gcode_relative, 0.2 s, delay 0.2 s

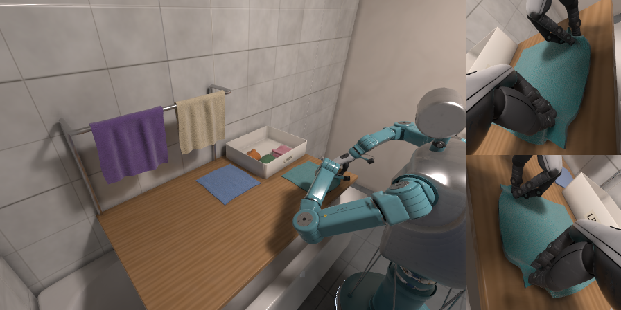R 458 -77 26, 1 2 -100, 71 70 2, 2, tips 15 34 126, 22 52 126, 4 51 127. L 461 81 26, 1 -2 -100, -71 71 -2, 0, tips 13 -40 124, 21 -46 124, 4 -47 125. Base. Camera 24 975 762, 67 -53 -51, -63 -78 -1

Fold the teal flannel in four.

T1 G91 G1 X-7.3 Y-0.3 Z7.8 A0.3 B1.4 C0.0 S0.0
T2 G91 G1 X-7.5 Y1.0 Z8.6 A0.2 B1.2 C0.1 S0.0
